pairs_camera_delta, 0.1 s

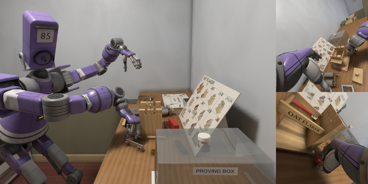R -32 218 806, -8 100 5, 82 9 -57, 15, tips 15 32 124, 23 64 125, 5 60 125, -10 40 59. L -44 -152 1075, 20 97 10, -68 6 73, 96, tips 15 12 123, 21 -106 124, 4 -106 125, -13 -107 122. Base. Camera 437, -6 -97 -25

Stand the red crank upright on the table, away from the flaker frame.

R: position x=-1 y=-19 z=-5 rotation rx=-0.2 ry=+0.0 rz=+0.1 grip=-14 thumb thumb_x=+4 thumb_y=+34 thumb_z=-16 index index_x=-2 index_y=-18 index_z=-7 middle middle_x=+0 middle_y=-15 middle_z=-8 ring ring_x=+0 ring_y=+1 ring_z=-3 | L: position x=+0 y=+0 z=+0
